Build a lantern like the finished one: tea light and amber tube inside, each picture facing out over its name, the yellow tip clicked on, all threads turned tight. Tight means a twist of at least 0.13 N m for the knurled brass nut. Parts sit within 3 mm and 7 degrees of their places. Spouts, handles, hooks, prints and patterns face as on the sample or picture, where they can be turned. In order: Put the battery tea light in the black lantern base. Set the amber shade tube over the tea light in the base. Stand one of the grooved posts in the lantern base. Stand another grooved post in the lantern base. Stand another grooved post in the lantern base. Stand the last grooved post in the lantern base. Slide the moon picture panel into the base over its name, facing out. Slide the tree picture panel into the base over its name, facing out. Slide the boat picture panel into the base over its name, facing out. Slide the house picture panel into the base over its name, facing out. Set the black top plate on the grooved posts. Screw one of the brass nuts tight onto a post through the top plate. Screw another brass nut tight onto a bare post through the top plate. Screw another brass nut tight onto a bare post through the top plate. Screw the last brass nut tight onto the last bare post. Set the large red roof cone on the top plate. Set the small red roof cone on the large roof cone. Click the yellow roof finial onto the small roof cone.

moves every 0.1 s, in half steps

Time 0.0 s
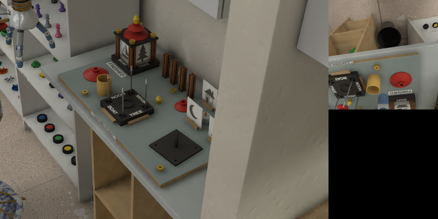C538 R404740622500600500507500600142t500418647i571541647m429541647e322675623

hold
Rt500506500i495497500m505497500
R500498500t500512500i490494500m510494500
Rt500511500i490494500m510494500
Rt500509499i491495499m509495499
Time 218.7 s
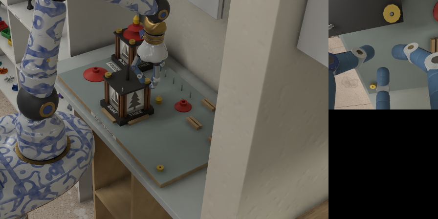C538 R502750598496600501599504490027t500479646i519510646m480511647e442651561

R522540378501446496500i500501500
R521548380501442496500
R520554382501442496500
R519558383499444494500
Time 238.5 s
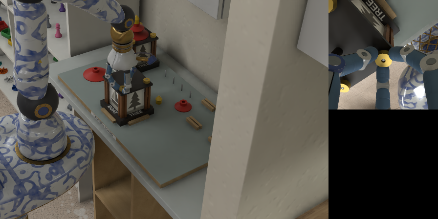C538 R481756601502600506440506420017t500484647i514508647m485508647e428649554

R498492496499438497500i501501500m499501500
R498488496499402494500t500499500i501501500m499501500
R498490496498382492500t500499499i502501499m498501499
R499494497498378492500t500497500i503502500m497502500
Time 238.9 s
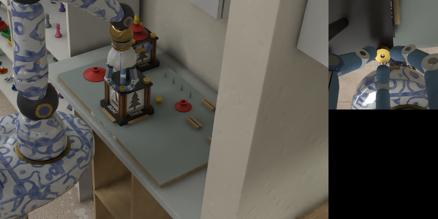C538 R480755600502600506508506400021t500482647i516509647m484509647e426649553

R501498498497378493500t500497500
R502500501497376493500t500498500i502501500m499501500
R500500500500376493500
R500500500500378493500
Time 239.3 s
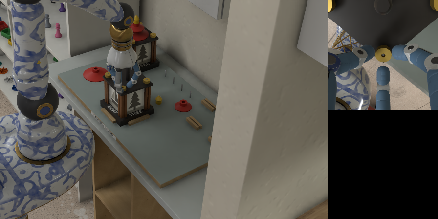C538 R480755600502600506582502443025t500479647i518511647m482510647e426649553

R500500500498378492500
R500500500497376493500
R500500500497376493500
R500500500498378492500
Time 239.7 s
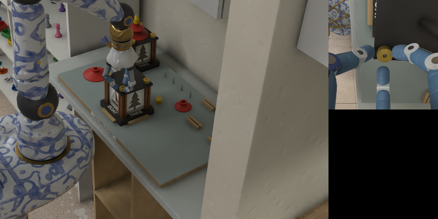C538 R480755600502600506596497528026t500479647i518511646m482510647e427649552

R500500500498378492500
R500498500497378493500
R500498500497378493500
R500500500499376494500
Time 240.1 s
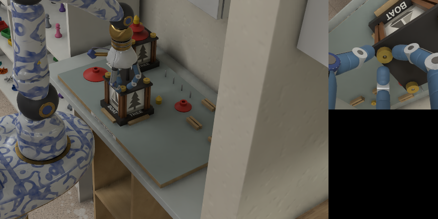C538 R480754600502600506550494587026t500479647i518511646m482510647e427649552

R500500500500376493500
R500500500498378492500
R500500500498378492500
R500500500498376492500
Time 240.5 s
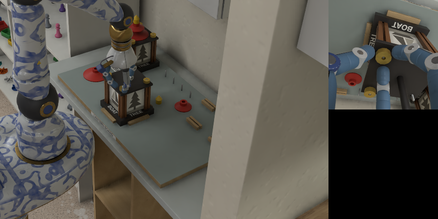C538 R480755600502600507454495589026t500479647i518511646m482510647e427649551

R501500498498376492500
R500500500498378492500
R501502503497378493500
R501506503497378493500
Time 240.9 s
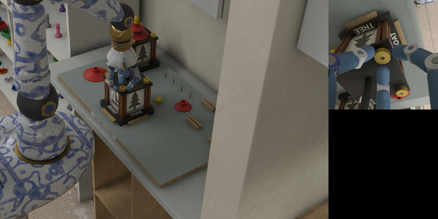C538 R480755601501600506402500521026t500479647i518511646m482510647e427649551

R501510503498378492500
R501510503500384493500
R502506501499426494500
R502500501499470497500
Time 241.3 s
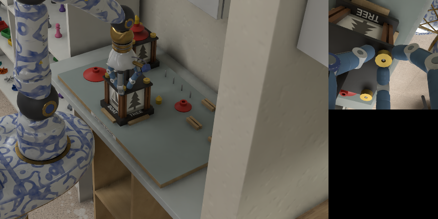C538 R481757601502600506410504457026t500479647i518511646m482510647e429649552

hold
hold
R500500500500506500500t500503500i498499500m503499500
R498500499500510500500t500506500i496498500m505497500
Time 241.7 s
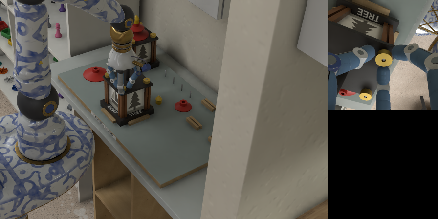C538 R480756601502600506409504458023t500481647i518510647m483510647e429649552

R498500499502514501500
R500500500501524503500t500506500i496497500m505497500
R500500500499560504500t500500499i496497500m500500499
R500502500501598506500t500504498i497498499m504497498
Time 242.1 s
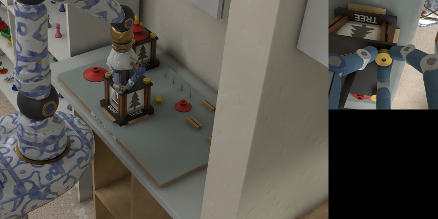C538 R480756601502600506401502488018t500483647i515508647m486509647e429649552

R498502499503618507500t500508496i492496495m509494495
R500500500502622508500t500512495i487494493m513492493
R500500500502622508500
R500500500502622508500
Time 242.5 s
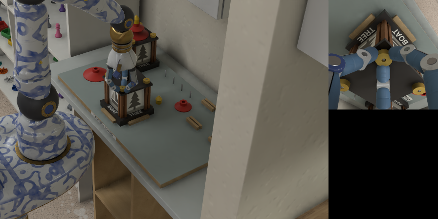C538 R481757601502600506420498560016t500484647i515508646m487507646e428649553

R498500499502622508500i487494493
R497500501502622508500
R499500502502622508500
R499500502502624508500
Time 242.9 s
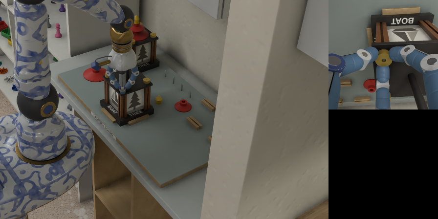C538 R480757601502600506506494600015t500484647i514508646m487507646e428649553

R499500502502622508500
R499500502503622507500
R499500502503622507500
R499500502502622508500
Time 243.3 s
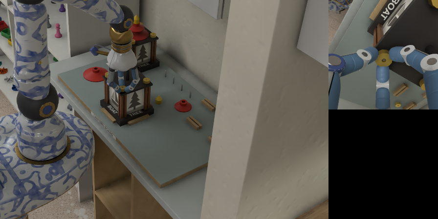C538 R480757601502600506581495559015t500484647i514509646m486507646e428649553

R501500503502622508500
R502498501503624507500
R502498501503624507500i488492493m513495493
R501500503503622507500
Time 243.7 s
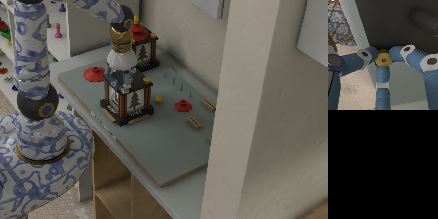C538 R480757601502600505597500475015t500484647i514508646m487507646e428649553

R502500501503622507500
R502498501503622507500
R502498501502622508500
R502500501502622508500
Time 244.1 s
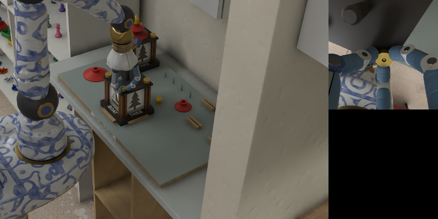C538 R480757601501600506543505410015t500484647i515508646m487508646e428649553

R500500500503622507500m511494495
R500498500501624506500
R500498500500624507500
R500500500502614508500
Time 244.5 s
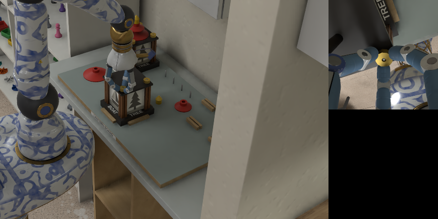C538 R480757601501600506457506410016t500484647i515508646m487508646e428649554

R500500500502574504500i486494493
hold
R498500499500504500500t500509496i488495494m509495496
Rt500508497i490496495m507496497
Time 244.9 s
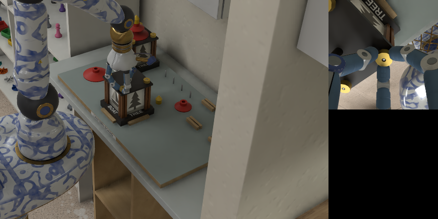C538 R480757601502600506438506421016t500484647i515508646m487508646e428649554

Rt500506498i492497497m505497498
R501498498500490500500t500502499i497499499m502499499
R502496497498474499500t500500499i501500500m500501500
R501492496498438496500t500499500i501500500m499501500
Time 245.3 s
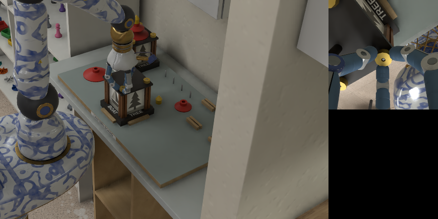C538 R481756601501600506449506414018t500483647i515509647m485508647e428649554

R499488494499402494500t500499500i502501500
R501490496500382493500t500498500i502501500m499502500
R501494498500378493500t500497499m498502499
R500498500498376492500
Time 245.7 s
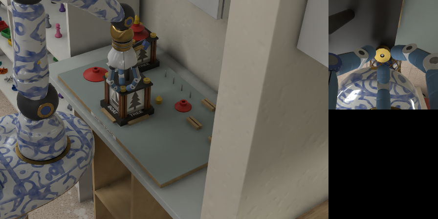C538 R481755600501600506530505405023t500480647i517510647m484510646e427649552

R500500500498376492500m498501500
R500500500498376492500
R500500500497378493500
R500500500497378493500i500501500m499500500
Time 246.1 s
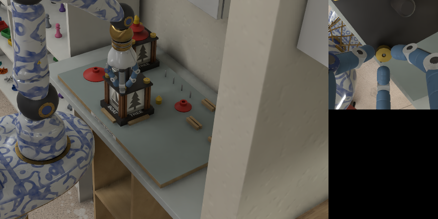C538 R480755600502600506588501453025t500479647i518510647m483510647e427649552

R500500500499378494500
R500500500500378493500
R500498500498376492500
R500498500498376492500
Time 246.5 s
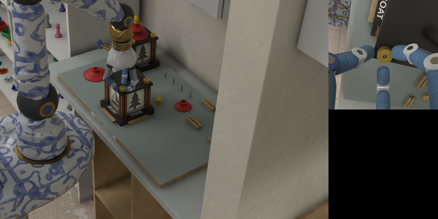C538 R480755600502600506587495549025t500479647i518511647m482510646e427649552

R500500500497378493500
R500500500497378493500
R500500500498378492500
R500500500500378493500
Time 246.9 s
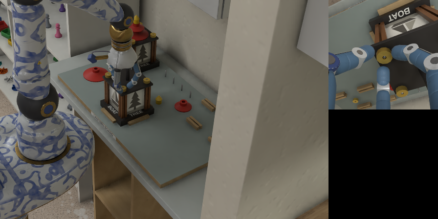C538 R480755600502600506518493598025t500479647i518511647m482510646e427649551

R500500500497378493500
R500500500497376493500
R500500500498376492500
R500500500498378492500
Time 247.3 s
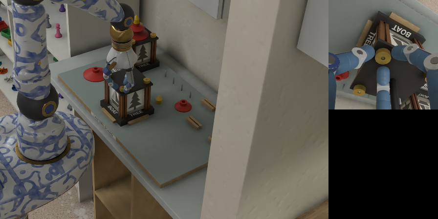C538 R480755600502600506435496576025t500479647i518511647m482510646e427649551

R500500500498378492500
R502502501497376493500
R501506503499376494500
R501510503500378493500
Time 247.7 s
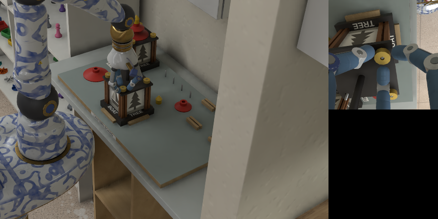C538 R480755600501600506400501509025t500479647i518511647m482510646e428649552

R501510503500386493500
R502504501499426494500
R502500501499470497500
R500500500
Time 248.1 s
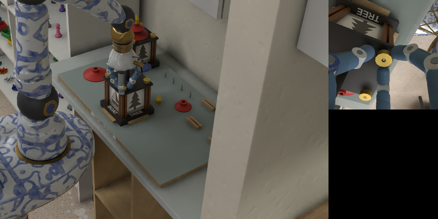C538 R481757601501600506411504456025t500479647i518511647m482510646e429649552

hold
R500500500500502500500t500503500i497498500m502499500
R500500500500506500500t500505500i496497500m504498500
R498500499500508500500i495497500
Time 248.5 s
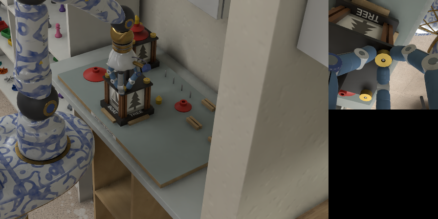C538 R481757601502600506410504458020t500482647i515509647m484509647e429649552

R498500499500514500500t500505500i498498500m504498500
R500500500501524503500t500500499i500500499m502499500
R500500500501560506500t500504498i494497497m505497498
R500500500501598506500t500507496i489494494m508494495
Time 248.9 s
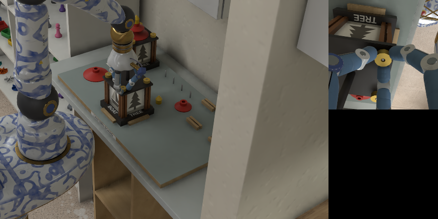C538 R480757601501600506401502488018t500483646i515508647m486509647e429649552

R500500500501618506500t500508497m509494495
R500498500502622508500t500509496i489494494m509493494
R501498498502622508500t500510496i488494494m510493494
R501498498502622508500i487494494m511493494
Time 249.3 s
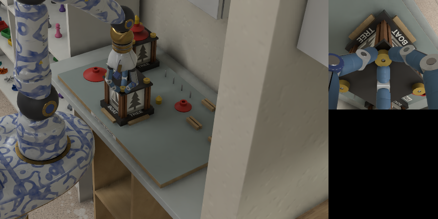C538 R481757601502600506427497568016t500484646i514508646m486508646e429649552

R500498500500622507500
R500498500502622508500i488492493m511492493
R500498500503622507500
R498498499503622507500
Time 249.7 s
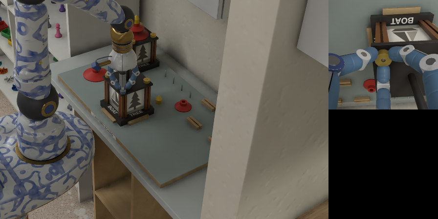C538 R481757601502600506495494600016t500484646i514508647m486508646e429649553

R498498499502622508500
R500498500502624508500
R500498500502624508500
R500498500503622507500
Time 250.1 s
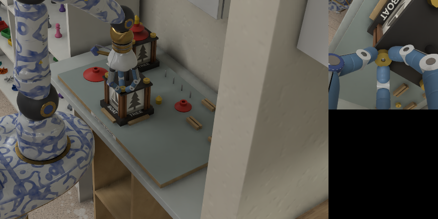C538 R481757601502600506574495567016t500484646i514508647m486508646e429649553

R500498500503622507500
R500498500502622508500
R500498500502622508500
R500498500503624507500
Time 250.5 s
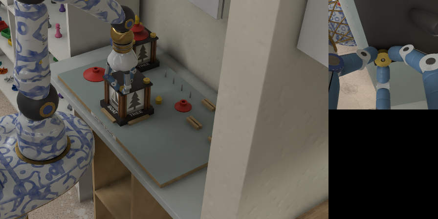C538 R481757601501600506599499486016t500484646i514507647m487508646e429649553

R499498502501622506500
R499498502502622508500i487494493m510493495
R502498501502622508500
R500498500503622507500
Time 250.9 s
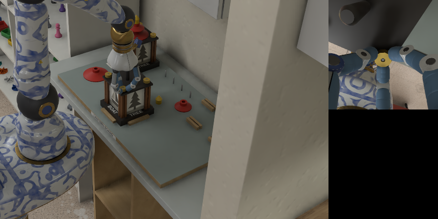C538 R481757601501600506543505410016t500484646i514508647m486508646e429649553

R500498500501622506500
R500498500501624506500
R500500500502622508500
R500498500503614507500
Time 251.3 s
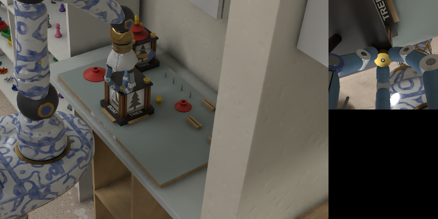C538 R480757601501600506458506410016t500484647i513508646m486508646e428649553

R500498500501574506500
R500498500501530503500
R501498498500506500500t500509496i490494495m509494495
Rt500507497i492494496m507495496
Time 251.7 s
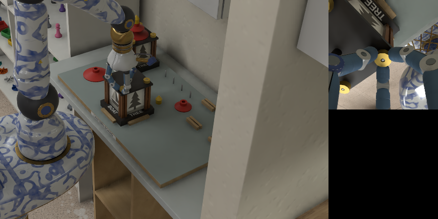C538 R481757601501600506438506422016t500483647i513508646m486508646e428649553

hold
R500500500
hold
R500498500500494500500t500504498i496497498m504498498
